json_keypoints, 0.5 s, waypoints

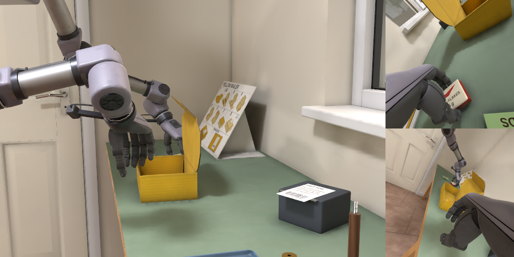R 316 -168 946, 2 15 -99, 17 97 15, 35, tips 15 22 124, 23 72 125, 5 72 125, -13 72 122, -34 73 109. L 418 478 816, 10 10 -99, -72 70 0, 51, tips 15 -13 124, 23 -78 125, 5 -79 125, -11 -40 59, -27 -38 54. Base. Camera 444 -1125 1180, 2 99 -16, 100 -2 -1
{"right": {"points": [313.8, -185.2, 1064.9, 311.6, -194.7, 942.1, 321.0, -140.7, 950.3], "thumb": [15.0, 21.8, 124.2], "index": [22.7, 72.2, 125.4], "middle": [5.0, 72.2, 125.1], "ring": [-13.0, 72.2, 121.9], "little": [-33.5, 73.1, 109.4]}, "left": {"points": [406.3, 466.6, 934.8, 392.8, 502.9, 815.9, 443.4, 453.7, 816.1], "thumb": [15.0, -13.1, 124.3], "index": [23.3, -78.4, 125.2], "middle": [5.0, -79.0, 125.2], "ring": [-11.5, -40.2, 58.9], "little": [-27.1, -37.6, 54.2]}, "base": [0.0, 0.0, 0.000]}

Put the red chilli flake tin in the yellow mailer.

{"right": {"points": [313.8, -185.2, 1064.9, 311.6, -194.6, 942.1, 320.9, -140.8, 950.3], "thumb": [15.0, 21.7, 124.2], "index": [22.7, 72.3, 125.4], "middle": [5.0, 72.1, 125.5], "ring": [-12.8, 72.4, 122.0], "little": [-33.9, 73.2, 109.4]}, "left": {"points": [406.8, 467.3, 947.2, 398.7, 498.5, 828.3, 438.6, 459.7, 828.4], "thumb": [16.1, -24.3, 123.3], "index": [22.4, -71.0, 124.3], "middle": [5.0, -73.4, 124.2], "ring": [-11.4, -41.2, 56.9], "little": [-27.3, -39.3, 51.1]}, "base": [-0.1, -0.1, 0.000]}
